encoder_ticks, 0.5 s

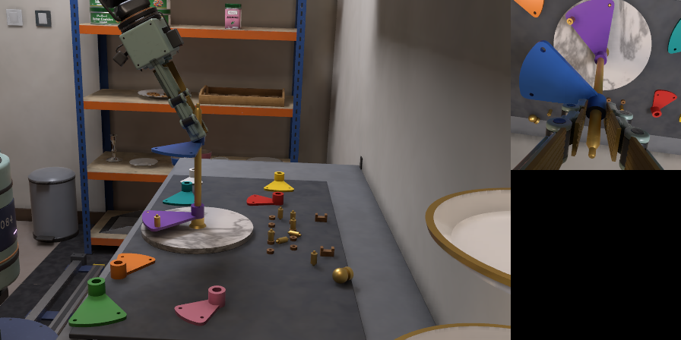R joints 23 14 127 39 17 -58, 683 -206 1034, 47 0 -88, 0 100 0, 27. Torso joints 19. Base. Camera 853 -1413 1293, -3 96 -28, 100 4 3
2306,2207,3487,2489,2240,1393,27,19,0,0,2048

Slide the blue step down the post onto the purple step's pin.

2304,2276,3536,2880,2170,993,0,19,0,0,2048
